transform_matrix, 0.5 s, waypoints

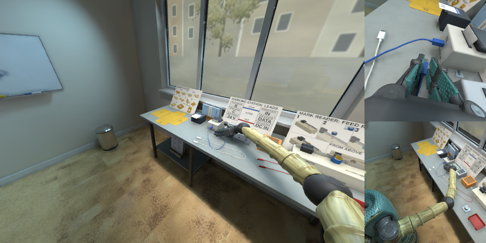R 1060 96 35, 35 74 -58, 90 -43 0, 15. Base. Camera 135 36 622, 81 35 -48, 39 -92 0
matrix: 0.247 0.905 0.347 1.060 0.521 -0.426 0.740 0.096 0.817 -0.002 -0.577 0.035; gripper: 0.015
base: 0.000 0.000 0.000

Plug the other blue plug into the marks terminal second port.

matrix: 0.438 0.735 0.518 1.036 0.460 -0.678 0.573 0.080 0.772 -0.013 -0.635 0.084; gripper: 0.000
